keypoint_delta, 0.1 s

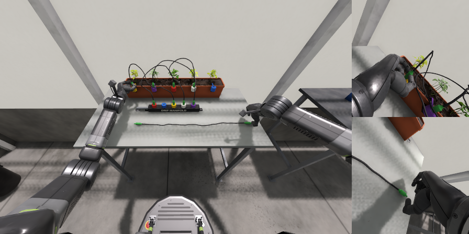R 412 495 416, 28 96 -1, 4 0 100, 25, tips 17 19 106, 17 74 107, 6 44 74, -10 40 66, -21 39 60. L -257 407 632, 62 18 76, 77 1 -64, 0, tips 19 -37 104, 19 -58 107, 6 -45 62, -10 -43 56, -22 -42 51. Base. Head 0 45. Camera 532, 0 75 66, 100 0 0

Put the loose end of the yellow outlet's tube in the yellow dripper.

R500500501499500495500500504t500500500i500500500m500500501l500500500 L500501500496504502503504496t500501500i500501500m500500500r500500500l501500500 B500500500
